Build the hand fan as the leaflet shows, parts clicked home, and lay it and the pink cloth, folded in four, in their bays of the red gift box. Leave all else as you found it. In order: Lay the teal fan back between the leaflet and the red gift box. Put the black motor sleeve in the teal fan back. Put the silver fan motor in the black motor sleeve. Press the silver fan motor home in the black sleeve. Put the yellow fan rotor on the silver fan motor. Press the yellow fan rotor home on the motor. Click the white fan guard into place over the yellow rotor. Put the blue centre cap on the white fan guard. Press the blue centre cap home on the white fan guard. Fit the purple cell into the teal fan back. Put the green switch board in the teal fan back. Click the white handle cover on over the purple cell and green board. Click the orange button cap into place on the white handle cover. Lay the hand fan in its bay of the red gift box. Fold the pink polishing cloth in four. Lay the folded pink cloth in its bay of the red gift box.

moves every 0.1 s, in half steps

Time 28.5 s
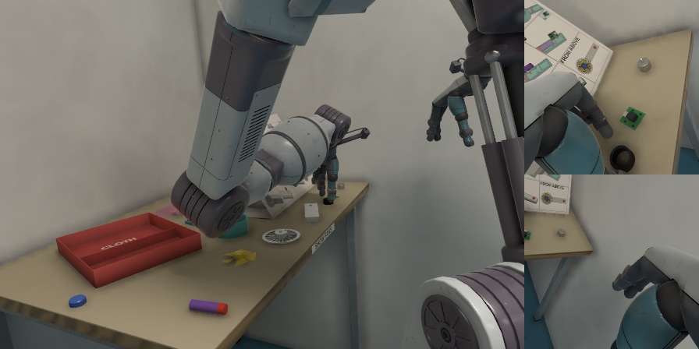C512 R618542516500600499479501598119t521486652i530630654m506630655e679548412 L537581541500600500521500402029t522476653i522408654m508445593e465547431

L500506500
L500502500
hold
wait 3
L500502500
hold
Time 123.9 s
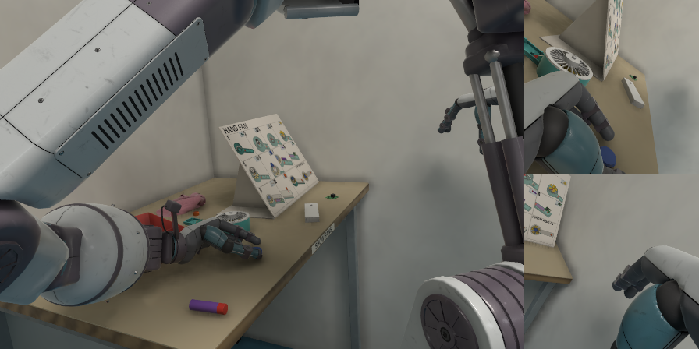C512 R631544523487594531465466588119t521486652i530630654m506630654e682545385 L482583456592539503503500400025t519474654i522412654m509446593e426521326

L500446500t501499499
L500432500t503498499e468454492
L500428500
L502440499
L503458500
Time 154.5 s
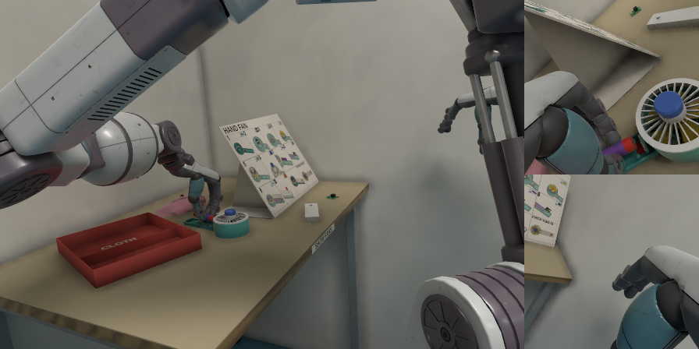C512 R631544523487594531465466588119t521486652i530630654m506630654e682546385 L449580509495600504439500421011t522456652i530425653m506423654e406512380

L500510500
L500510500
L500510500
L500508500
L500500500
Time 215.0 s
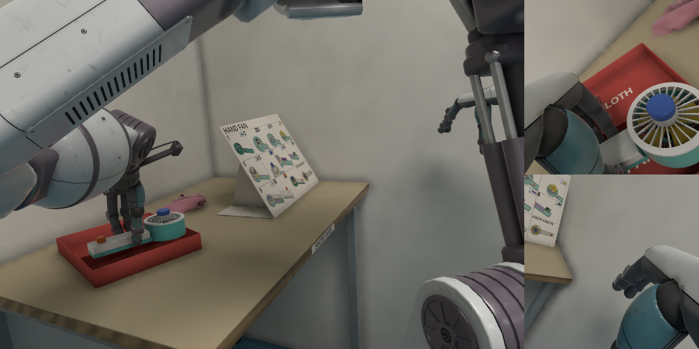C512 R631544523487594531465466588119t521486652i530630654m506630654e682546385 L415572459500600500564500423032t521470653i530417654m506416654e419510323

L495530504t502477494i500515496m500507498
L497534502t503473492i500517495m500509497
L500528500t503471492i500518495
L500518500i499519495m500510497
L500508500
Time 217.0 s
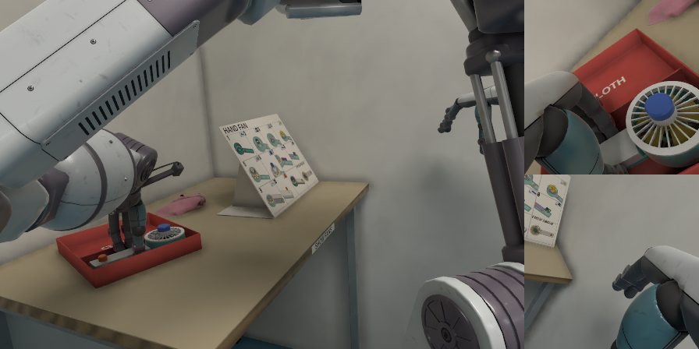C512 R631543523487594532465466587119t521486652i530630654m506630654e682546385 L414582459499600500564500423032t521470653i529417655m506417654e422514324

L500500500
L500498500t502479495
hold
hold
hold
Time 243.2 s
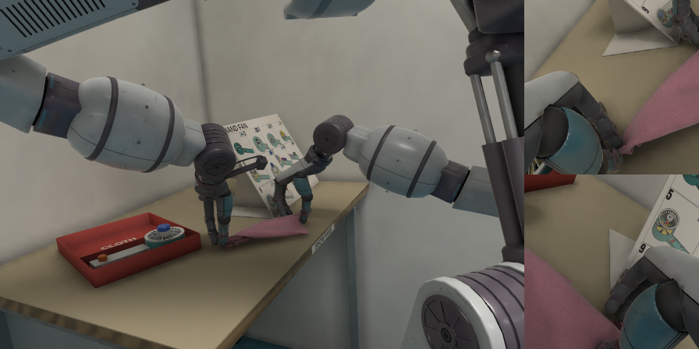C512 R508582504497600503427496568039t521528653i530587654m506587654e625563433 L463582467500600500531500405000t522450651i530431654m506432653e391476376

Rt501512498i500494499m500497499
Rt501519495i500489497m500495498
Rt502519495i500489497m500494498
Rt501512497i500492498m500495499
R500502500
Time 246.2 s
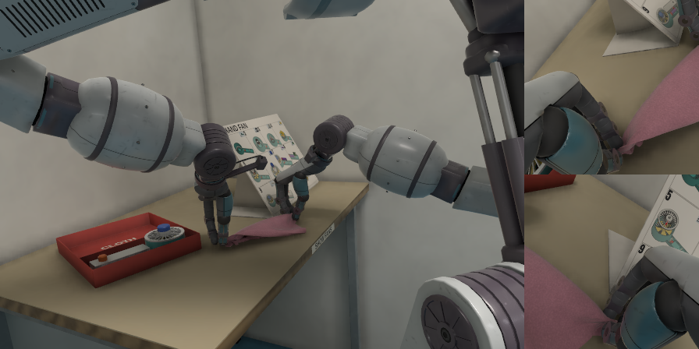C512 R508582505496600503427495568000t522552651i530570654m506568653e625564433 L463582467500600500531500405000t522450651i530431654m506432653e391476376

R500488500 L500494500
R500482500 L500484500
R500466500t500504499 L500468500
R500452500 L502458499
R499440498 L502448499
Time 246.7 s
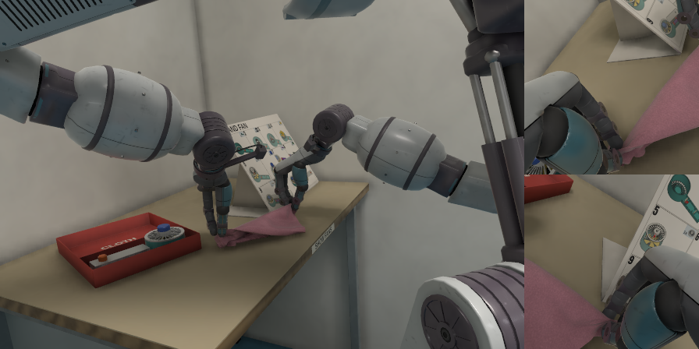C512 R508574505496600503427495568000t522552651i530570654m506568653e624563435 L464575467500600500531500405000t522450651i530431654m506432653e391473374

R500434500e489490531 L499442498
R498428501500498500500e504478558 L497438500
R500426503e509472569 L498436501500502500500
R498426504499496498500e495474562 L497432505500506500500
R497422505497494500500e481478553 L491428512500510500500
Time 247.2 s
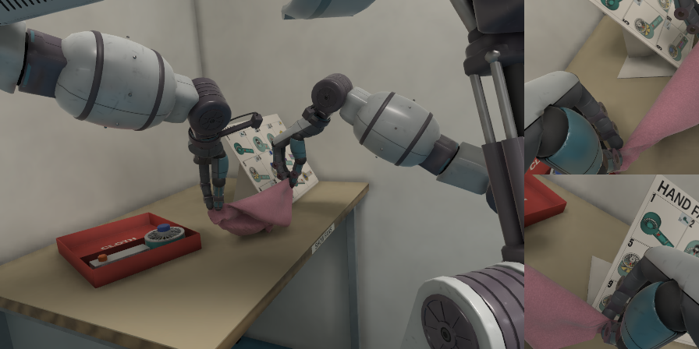C512 R508556505497600503425495566000t522552651i530570654m506568653e623558447 L463558468500600500529500404000t522450651i530431654m506432653e389466369

R493416508497488500500e473474557 L484422518500518500500
R490414510498484497500e473468567 L477416526500524500500
R487412513498482497500e486448590 L471412531500528500500
R485418514498482497500e492442593 L468414533500530500500
R481436515496482498500e486448577 L459432535499532498500
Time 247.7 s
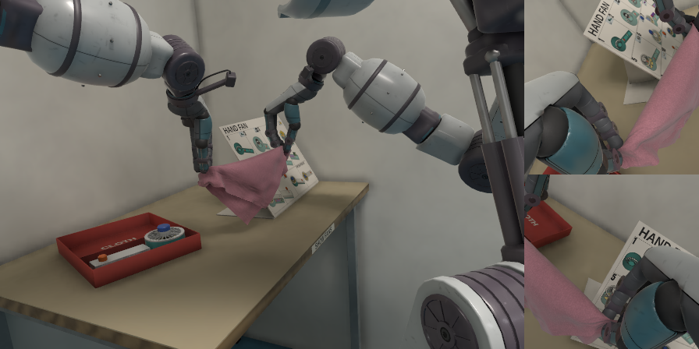C512 R505535508498600502417498555000t522552651i530570654m506568653e618548466 L456537475499600500507500400000t522450651i530431654m506432653e389454361

R470460513496480498500e484454564 L450452537500532497500
R460484514498482497500e489456557 L442480536502528499500
R457502513499484498500e486466541 L439500533502524499500
R465512510499490498500 L450512524500518500500
R475512507498494501500 L465510517500512500500
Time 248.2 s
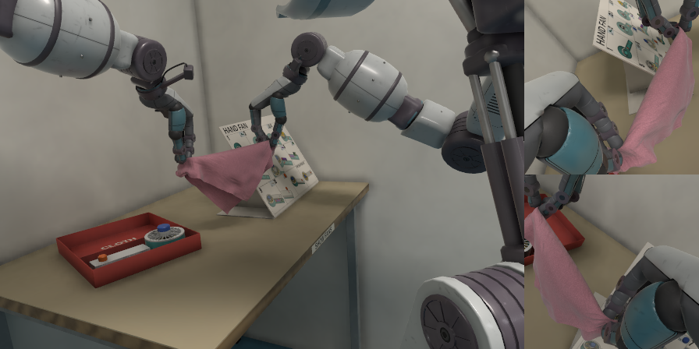C512 R496533511501600500410501544000t522552651i530570654m506568653e614539478 L443534483500600500485500401000t522450651i530431654m506432653e390451357

R488506501498496501500 L483506508500506500500
hold
hold
hold
L500502500
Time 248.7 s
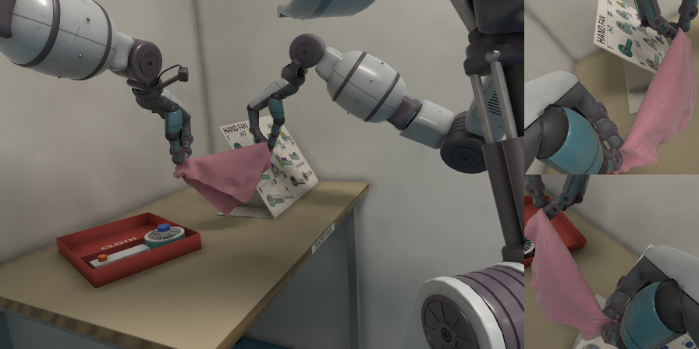C512 R496533511500600499410500543000t522552651i530570654m506568653e613539478 L442535484500600500484500401000t522450651i530431654m506432653e390451358

hold
hold
R500500500 L500502500
hold
hold
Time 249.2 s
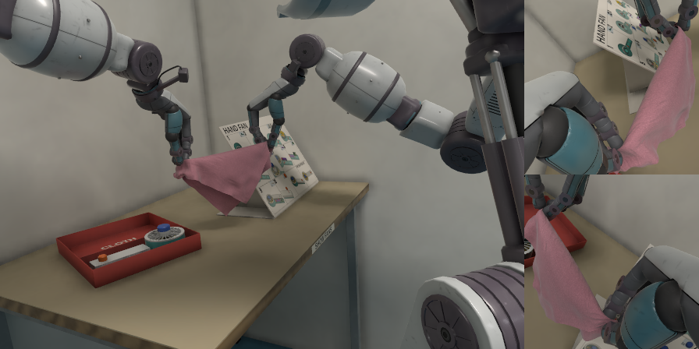C512 R496533511500600499410500543000t522552651i530570654m506568653e613539478 L442535484500600500484500401000t522450651i530431654m506432653e390451358

hold
hold
hold
hold
hold
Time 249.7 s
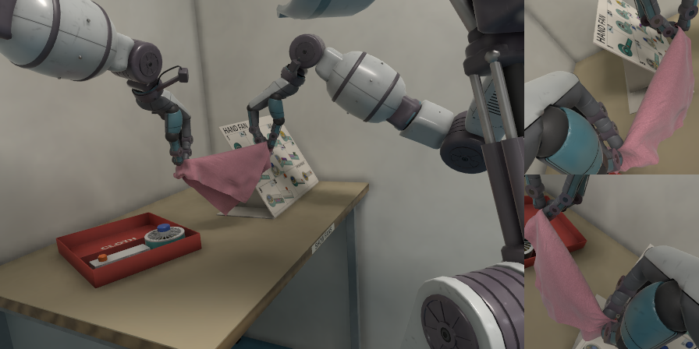C512 R496533511500600499410500543000t522552651i530570654m506568653e613539478 L442535484500600500484500401000t522450651i530431654m506432653e390451358

hold
hold
hold
hold
hold
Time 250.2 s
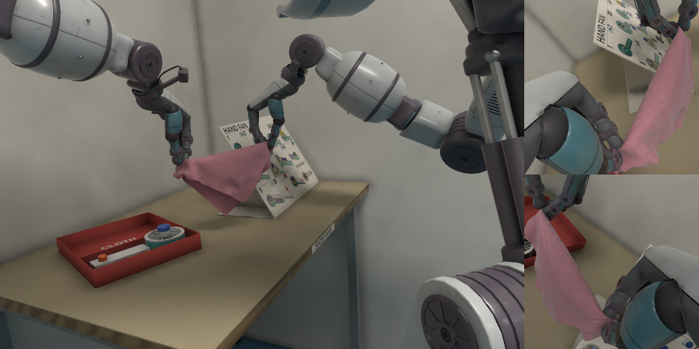C512 R496533511500600499410500543000t522552651i530570654m506568653e613539478 L442535484500600500484500401000t522450651i530431654m506432653e390451358

hold
hold
R500508500 L500508500
R501518502 L499516498
R504534502 L498532497500502500500
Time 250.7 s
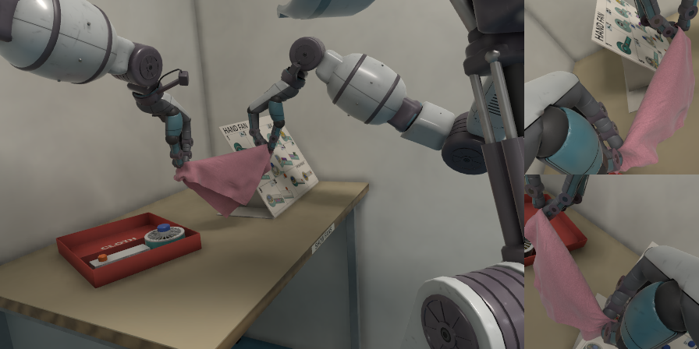C512 R496535511500600499410500543000t522552651i530570654m506568653e614539477 L442537483500600500483500401000t522450651i530431654m506432653e390451358

R506546501502502499500 L498542497
R508556491 L500554490
R510560484 L506558482
R516564472501500502500 L512562470
R520562464 L519562462501500502500
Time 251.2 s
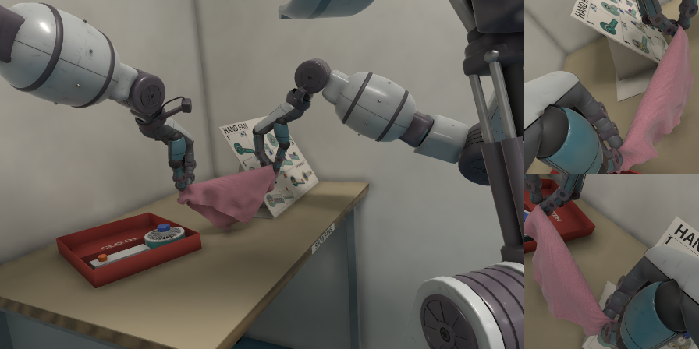C512 R498550507500600500410500544000t522552651i530570654m506568653e620545470 L443552479500600500483500402000t522450652i530431654m506432653e390453359

R524562456 L522560457
R524560453 L524560453
R525560450 L523560451
R526558452 L523558451
R526558452 L523556451
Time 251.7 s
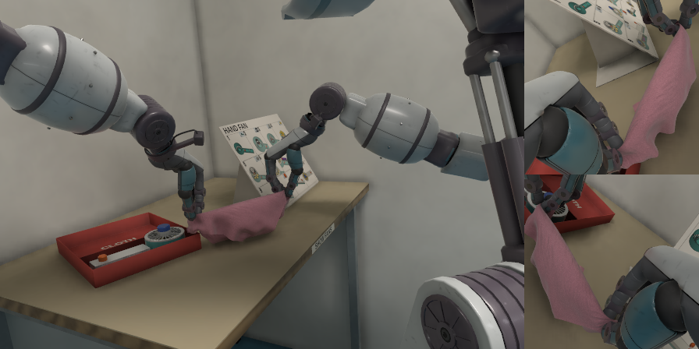C512 R505565495500600501410499544000t522552651i530570654m506568653e630552458 L449567467500600500483500402000t522450652i530431654m506432653e390455358

R525556450 L525556450
R525554450 L526554452
R524550453 L524552453
R521544458 L521546458
R518538465 L516538465
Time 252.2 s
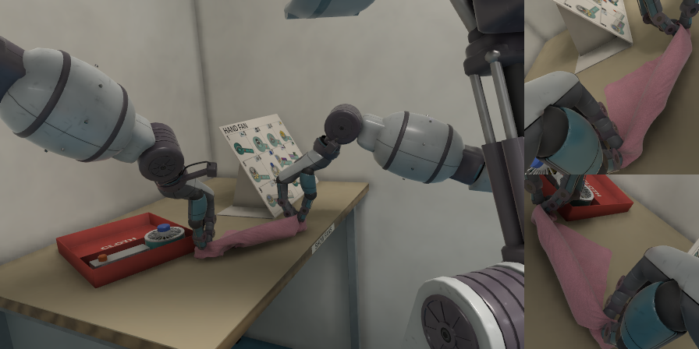C512 R510577484500600500410499544000t522552651i530570654m506568653e640556446 L455579455500600501483501402000t522450652i530431654m506432653e390457358

R511528476 L511528476
R509520485 L506518485
R503508495 L503510495
hold
hold
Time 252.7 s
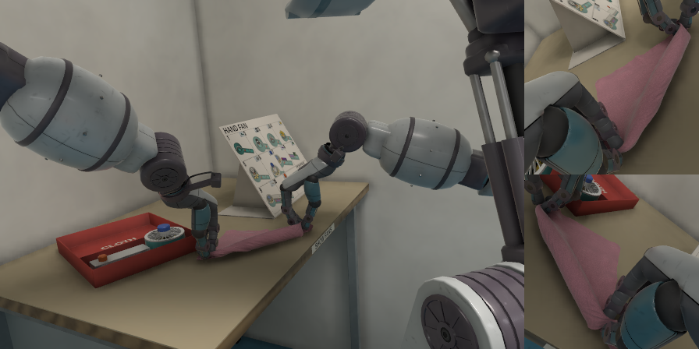C512 R512581481500600500410499544000t522552651i530570654m506568653e643556442 L456582453500600500483500402000t522450652i530431654m506432653e390459358

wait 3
Rt501502499i499496499m500501500
Rt500492501i499504500m500508501
Rt500482502i500512501m500515502
Rt500480502i500515501m500515502
hold
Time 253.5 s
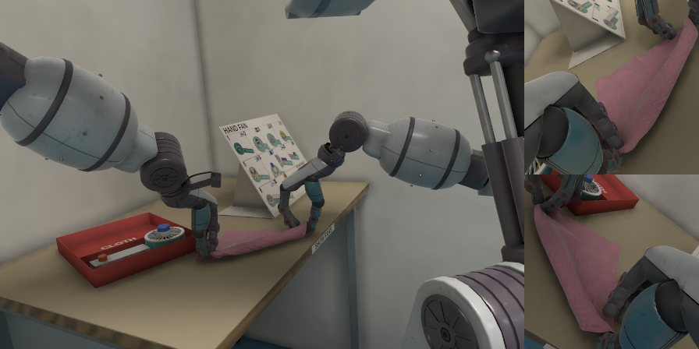C512 R512581481500600500410500544024t521537653i530580655m506581655e643556442 L456582453500600500483500402000t522450652i530431654m506432653e390459358

Rt500494500m500504500
hold
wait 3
R500496500
R500488500
R497474500500498500500
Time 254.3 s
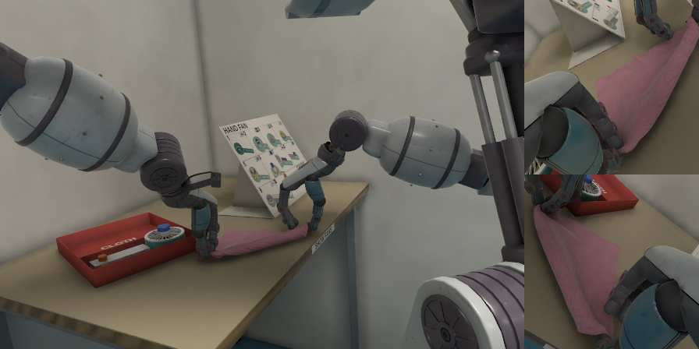C512 R512580481500600500410500544034t521531653i530585655m506585655e643556443 L456582453500600500483500402000t522450652i530431654m506432653e390459358

R493458501500496500500
R478450507500490500500t500498500i500502500m500502500
R457452513499480498500
R432462520499468498500
R409474526499458498500
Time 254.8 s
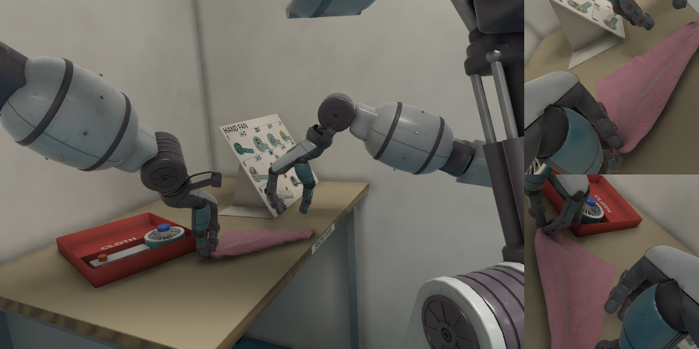C512 R506570482500600500406500534037t521529653i530587655m506587655e634553454 L456582453499600500483500402000t522450652i530431654m506432653e390459358

R395486529500450500500
R392496531498448501500
R400506528498452501500
R413514525498458501500
R432518517498468501500
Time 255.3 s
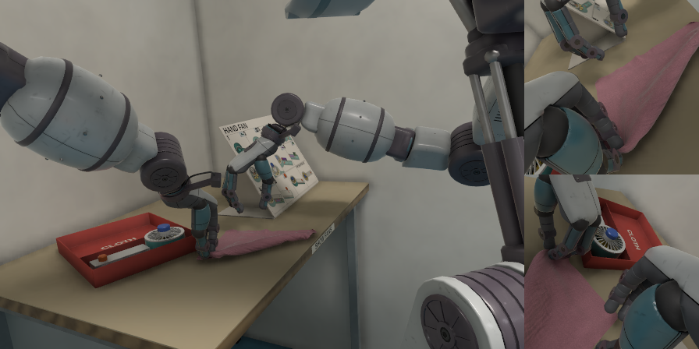C512 R479569490501600500401501489038t521529653i530587655m506587655e610544472 L456582453499600500483500402000t522450652i530431654m506432653e390459358

R456514512500478503500
R477510506501488502500
hold
R498502501
hold
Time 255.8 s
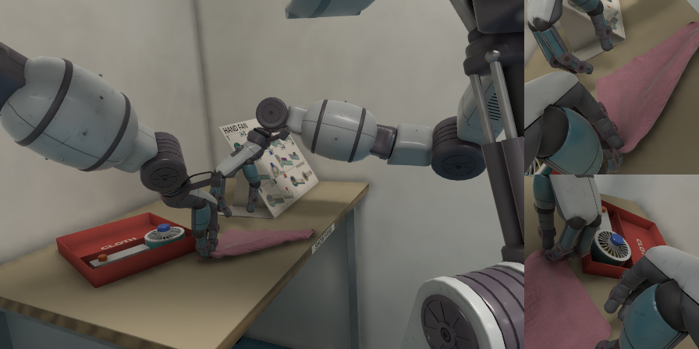C512 R473571491501600500402501479038t521529653i530587655m506587655e604541475 L456582453500600500483500402000t522450652i530431654m506432653e390459358

hold
R498506497498496501500
R494512492498492504500
R487522487499488506500
R483530485499486506500
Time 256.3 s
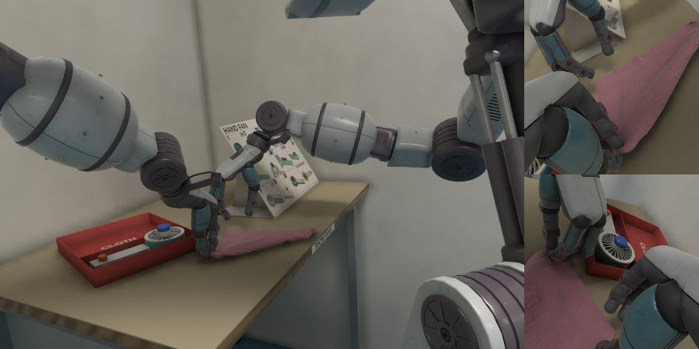C512 R471573490498600500403498474038t521529653i530587655m506587655e604542474 L456582453500600500483500402000t522450652i530431654m506432653e390459358

R486536488498486504500
R491538492498490504500
R496536495
R499530498
R500520500
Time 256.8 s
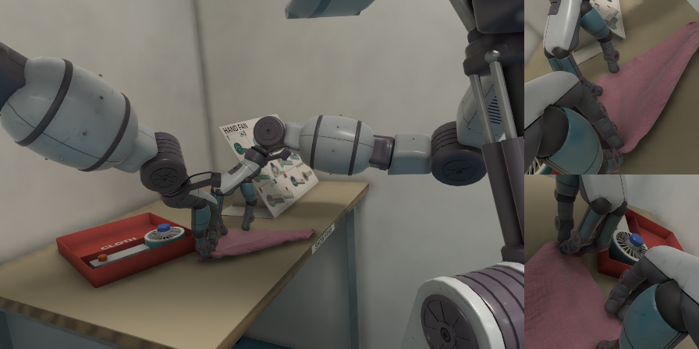C512 R469581488496600498406495467038t521529653i530587655m506587655e602544472 L456582453500600500483500402000t522450652i530431654m506432653e390459358

R500510500
hold
hold
Rt500499500 L500500500
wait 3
Rt500502501i500496500m500496500
Rt500504501i500495500m500495500
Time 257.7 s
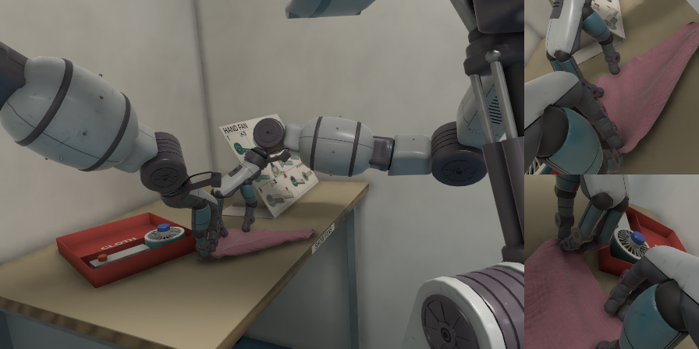C512 R469582488496600498406496467037t521529653i530586655m506586655e602544471 L456582453500600500483500402000t522450652i530431654m506432653e390459358

Rt500504500
Rt500506499i500496499m500498499
Rt501512497i500493498m500496498
R499504498t501518496i500490497m500495498
Rt502518496i500490498m500495499
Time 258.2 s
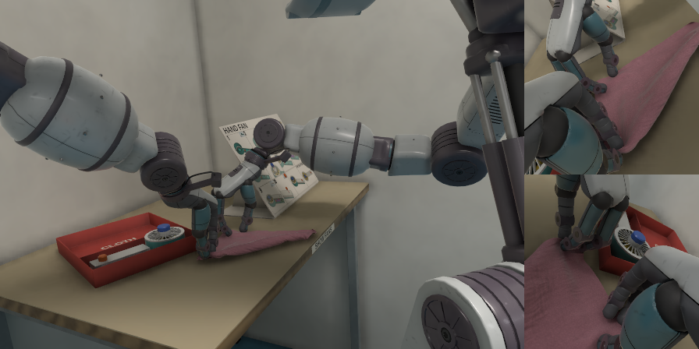C512 R469583488496600498406496467022t522537652i530578653m506580653e602544471 L456582453500600500483500402000t522450652i530431654m506432653e390459358

Ri500493498m500496499
R500500500t501507498i500495499m500496500
R500504500t500504499i500496500m500496500
R500506500
R500506500t499499501i500499500
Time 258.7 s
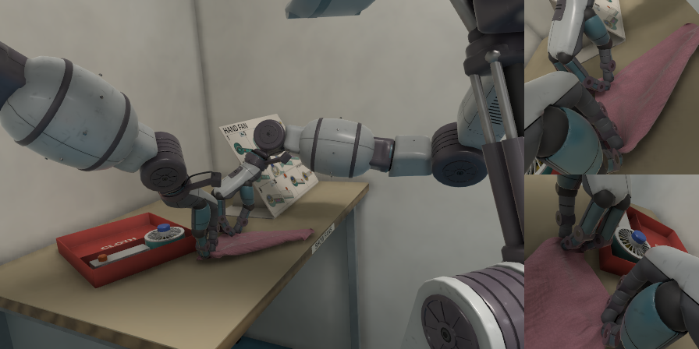C512 R469584488496600498406495468000t523552649i530568652m506573653e602544471 L456582453500600500483500402000t522450652i530431654m506432653e390459358

R500506500t499497502i500501501m500499501
Rt499495502i500502501m500500501
Rt499494502i500502501
Rt499493502i500502501
Rt499498501i500499500m500499500
Rt500504499i500495499m500497499
R501506502t501508498i500493498m500496499
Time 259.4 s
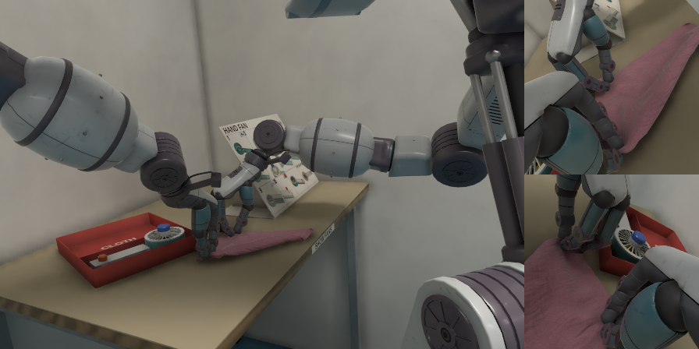C512 R469583488495600498406495468000t523551650i530568653m506571653e602544471 L456582453500600500483500402000t522450652i530431654m506432653e390459358

Rm500496499
R501504502t501507498i500494498m500497499
Rt501508498
Ri499493498m500498500
Rt501508497i499492497
R500506500t501508497m500498500
Rt502509497i500491497
hold
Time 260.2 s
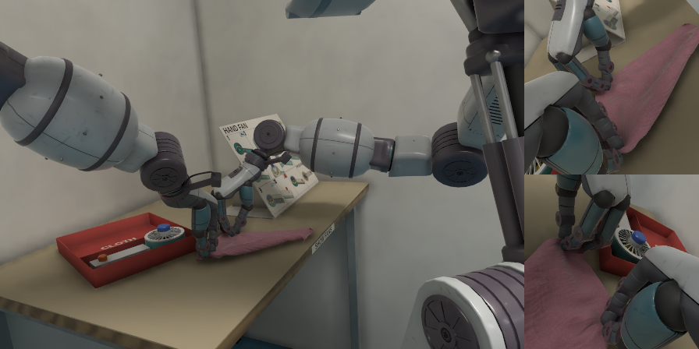C512 R469583488495600498406495468000t521554650i530566653m506565652e602544471 L456582453500600500483500402000t522450652i530431654m506432653e390459358

Rm500499500
Rm500498500
Rm500499500
R502502499t502507498i499493498
R502496499t501506498
R500496500t501505498i500494498
R498496501t502505499i500494498
R500496500
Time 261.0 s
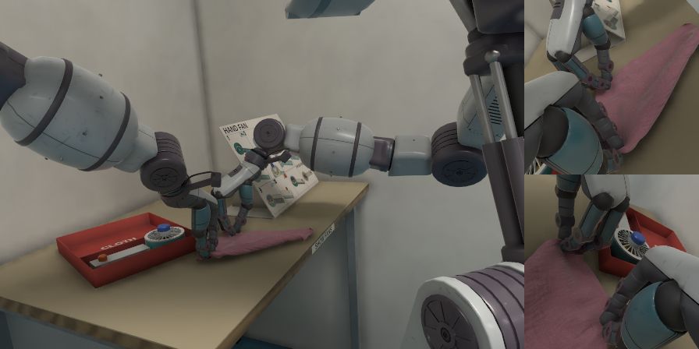C512 R469583488496600498406495467000t521553651i530566654m506565652e602544471 L456582453500600500483500402000t522450652i530431654m506432653e390459358

R500494500t501505499
R500490500 L500496500500498500500
R500482500 L500488500500496500500
R500468500500500497500 L500478500500492500500
R500464500 L499476498500492500500
